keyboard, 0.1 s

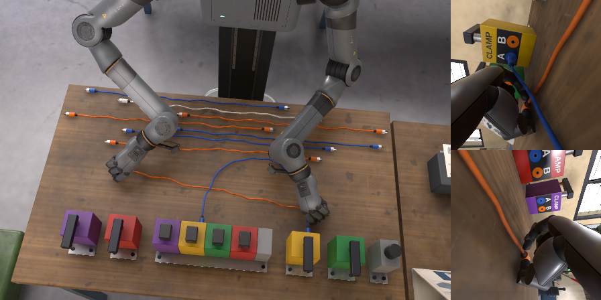R -314 1226 513, -68 73 11, -38 -21 -90, 7, tips 17 29 107, 25 61 109, 6 44 75, -13 40 67. L 314 1225 371, 66 72 -20, 6 22 97, 6, tips 18 -29 108, 25 -60 110, 6 -44 75, -13 -40 66. Base. Camera 1234, 2 90 43, 100 -2 0

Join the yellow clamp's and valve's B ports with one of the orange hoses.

R> x4 thumb 0 2 0 index 0 -2 0 L> d1 f1 x4 thumb -1 -2 0 index -1 2 -1
